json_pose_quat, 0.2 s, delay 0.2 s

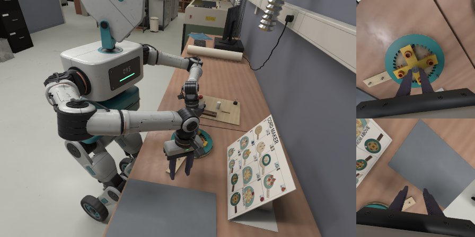R 517 -175 111, 0 0 -100, -66 -75 0, 52. L 457 117 61, 21 -6 -98, 27 96 0, 24. Base. Camera 690 -639 730, -32 74 -59, 89 45 8
{"right": {"position": [0.517, -0.175, 0.111], "rotation": [0.002, 0.936, -0.353, -0.002], "gripper": 0.052}, "left": {"position": [0.457, 0.117, 0.061], "rotation": [0.109, 0.136, 0.985, -0.016], "gripper": 0.024}, "base": [0.000, 0.000, 0.000]}

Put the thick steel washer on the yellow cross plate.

{"left": {"position": [0.457, 0.117, 0.052], "rotation": [0.110, 0.136, 0.984, -0.017], "gripper": 0.019}}
